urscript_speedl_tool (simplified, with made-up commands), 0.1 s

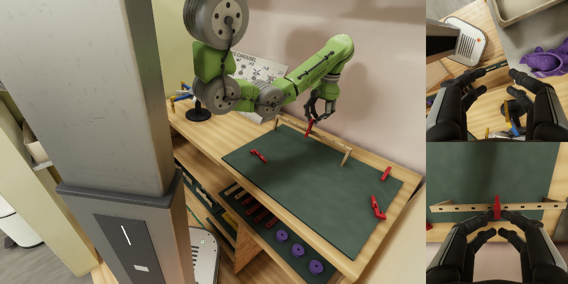R 411 412 720, 0 100 0, -63 0 78, 8, tips 18 -11 147, 18 13 146, -18 9 145, -18 -9 145. L -320 400 831, 5 100 2, -26 0 97, 39, tips 18 27 147, 18 -27 146, -18 -27 147, -18 27 146. Base. Camera 558, 0 60 80, 100 0 0

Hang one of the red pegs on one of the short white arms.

right: speedl(in_tool([0.000, 0.000, 0.000, 0.00, 0.00, 0.00]), a=5)
right: rq_move(255)
right: set_thumb([0.000, 0.000, 0.000])
right: set_index([0.000, 0.000, 0.000])
right: set_middle([0.000, 0.000, 0.000])
right: set_ring([0.000, 0.000, 0.000])
left: speedl(in_tool([0.000, 0.000, 0.000, 0.00, 0.00, 0.00]), a=5)
left: rq_move(176)
left: set_thumb([0.000, 0.000, 0.000])
left: set_index([0.000, 0.000, 0.000])
left: set_middle([0.000, 0.000, 0.000])
left: set_ring([0.000, 0.000, 0.000])
set_base([0.000, 0.000, 0.00])
